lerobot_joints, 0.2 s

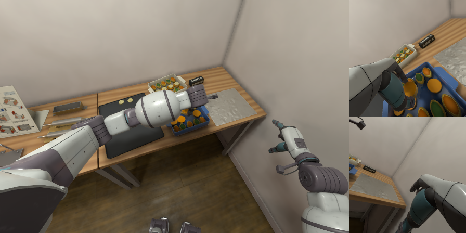R joints -15 27 19 129 26 -35 8, 516 -414 934, 55 -1 -83, 83 -2 55, 86, tips 21 -14 152, 22 130 153, 9 54 93. L joints 56 24 -65 105 13 -104 89, 652 24 892, -1 0 -100, -86 -51 0, 28, tips 22 -24 153, 22 -91 154, 9 -54 84. Torso joints 547. Base. Head 9 53. Camera 129 11 1518, 59 9 -80, 15 -99 0
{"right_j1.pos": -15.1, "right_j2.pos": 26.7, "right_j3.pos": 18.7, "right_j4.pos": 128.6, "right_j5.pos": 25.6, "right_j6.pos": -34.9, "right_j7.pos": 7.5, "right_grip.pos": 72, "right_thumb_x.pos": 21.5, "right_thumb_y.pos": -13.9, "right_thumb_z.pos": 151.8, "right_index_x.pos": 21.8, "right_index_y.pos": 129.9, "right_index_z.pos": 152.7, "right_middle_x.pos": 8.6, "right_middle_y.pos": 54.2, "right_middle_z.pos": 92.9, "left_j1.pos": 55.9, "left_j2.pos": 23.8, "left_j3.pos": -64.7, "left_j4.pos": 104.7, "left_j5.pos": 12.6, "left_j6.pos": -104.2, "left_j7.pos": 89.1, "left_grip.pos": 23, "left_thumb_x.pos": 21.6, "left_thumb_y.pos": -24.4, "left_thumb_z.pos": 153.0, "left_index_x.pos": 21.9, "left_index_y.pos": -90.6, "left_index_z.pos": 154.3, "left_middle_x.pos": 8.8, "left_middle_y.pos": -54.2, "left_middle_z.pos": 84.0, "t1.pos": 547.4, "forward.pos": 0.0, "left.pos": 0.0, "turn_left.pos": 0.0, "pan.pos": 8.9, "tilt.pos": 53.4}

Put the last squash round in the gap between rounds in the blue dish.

{"right_j1.pos": -15.1, "right_j2.pos": 26.7, "right_j3.pos": 18.7, "right_j4.pos": 128.7, "right_j5.pos": 25.7, "right_j6.pos": -34.8, "right_j7.pos": 7.5, "right_grip.pos": 72, "right_thumb_x.pos": 21.2, "right_thumb_y.pos": -13.5, "right_thumb_z.pos": 151.9, "right_index_x.pos": 22.0, "right_index_y.pos": 129.5, "right_index_z.pos": 152.5, "right_middle_x.pos": 8.6, "right_middle_y.pos": 54.1, "right_middle_z.pos": 92.8, "left_j1.pos": 55.8, "left_j2.pos": 21.8, "left_j3.pos": -65.3, "left_j4.pos": 102.9, "left_j5.pos": 11.6, "left_j6.pos": -103.8, "left_j7.pos": 89.7, "left_grip.pos": 11, "left_thumb_x.pos": 22.0, "left_thumb_y.pos": -27.7, "left_thumb_z.pos": 152.5, "left_index_x.pos": 22.3, "left_index_y.pos": -86.7, "left_index_z.pos": 153.8, "left_middle_x.pos": 8.8, "left_middle_y.pos": -54.2, "left_middle_z.pos": 84.8, "t1.pos": 547.7, "forward.pos": 0.1, "left.pos": -0.1, "turn_left.pos": 0.0, "pan.pos": 8.9, "tilt.pos": 53.3}
